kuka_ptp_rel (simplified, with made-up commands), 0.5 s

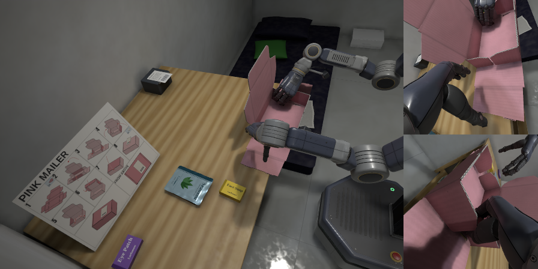R joints 21 27 -21 74 51 -76 -98, 564 -133 800, 44 5 -89, 3 100 7, 0, tips 20 42 122, 20 54 126, 5 49 124, -11 45 119, -27 47 109. L joints 7 42 8 71 31 -98 -70, 577 197 880, 8 1 -100, -44 90 -3, 96, tips 15 12 123, 21 -105 124, 4 -106 125, -12 -107 122, -28 -104 102. Torso joints 565. Base. Camera 474 750 1613, 34 -56 -76, -91 -38 -14

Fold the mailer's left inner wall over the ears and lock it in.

R: PTP_REL {A1 0.02, A2 -0.05, A3 0.00, A4 0.12, A5 -0.02, A6 -0.04, A7 0.03}
R: GRIP(0.1)
L: PTP_REL {A1 0.39, A2 7.27, A3 -1.91, A4 -17.91, A5 -12.58, A6 11.04, A7 13.76}
